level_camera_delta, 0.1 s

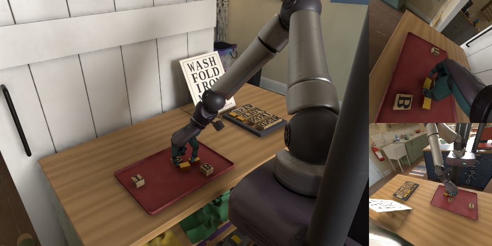R -18 591 780, 0 100 0, -95 1 -32, 25, tips 15 19 124, 15 75 125, 6 44 74, -10 41 66, -22 39 59. Base. Camera 636, -2 49 87, 100 3 0

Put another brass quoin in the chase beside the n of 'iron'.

R499502500500498500501t500501500m500500500r500500500l500500499 B500500500
